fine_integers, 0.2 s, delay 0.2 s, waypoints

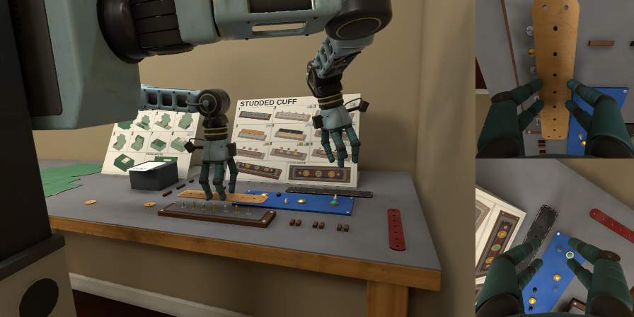R 471 -468 114, 9 -19 -98, -89 -45 0, 39, tips 19 -27 131, 19 28 131, -19 27 131, -19 -27 131. L 339 -180 52, 0 0 -100, 100 -6 0, 34, tips 19 25 131, 19 -25 131, -19 -25 131, -19 25 131. Base. Camera -368 -504 293, 91 35 -20, 35 -94 -6
47059,-46754,11378,25735,-15776,2695,3885,1857,-2745,13148,1857,2760,13120,-1857,2742,13125,-1857,-2731,13121,33895,-18008,5248,22830,21541,-33,3393,1857,2525,13089,1857,-2489,13113,-1857,-2481,13118,-1857,2531,13099,0,0,0

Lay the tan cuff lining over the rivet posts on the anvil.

47064,-46703,11458,25626,-15920,2765,3887,1857,-2751,13145,1857,2768,13113,-1857,2760,13153,-1857,-2795,13150,30569,-17687,5161,22808,21517,-5,1902,1857,1541,12810,1857,-1085,12711,-1857,-1078,12716,-1857,1149,12705,0,0,0
